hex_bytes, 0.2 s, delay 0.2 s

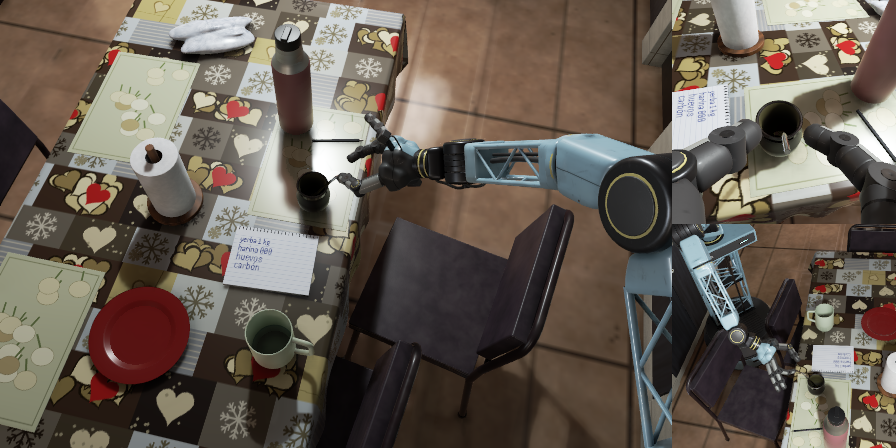R 31 1071 718, -79 53 31, 38 3 92, 36, tips 0 -32 176, 30 125 157, 0 27 178, -30 125 157. Camera 1281, 0 88 47, 100 0 0

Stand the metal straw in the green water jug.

76C80F8F3800800800E238008507EA8007BA8388007767CF8007BA838
